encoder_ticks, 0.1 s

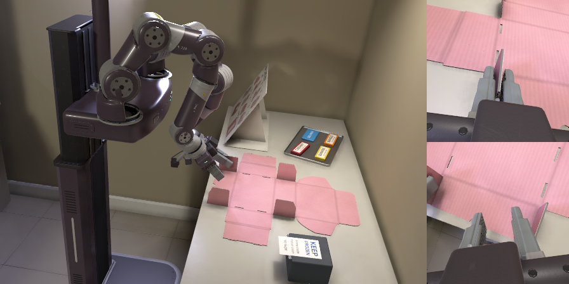R joints -25 33 59 108 -6 -59 4, 345 -35 901, 53 34 -78, 46 -88 -8, 36. L joints -19 69 57 91 16 -98 11, 372 142 844, 88 -3 -47, -3 -100 0, 13. Torso joints 827. Base. Camera 443 -1275 1667, -9 88 -46, 99 14 8
1767,2428,2720,3275,1978,1376,2088,36,1826,2832,2696,3086,2226,935,2169,13,827,0,0,2048

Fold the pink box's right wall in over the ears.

1748,2436,2734,3261,1990,1355,1956,37,1828,2832,2696,3086,2225,934,2168,0,827,0,0,2048
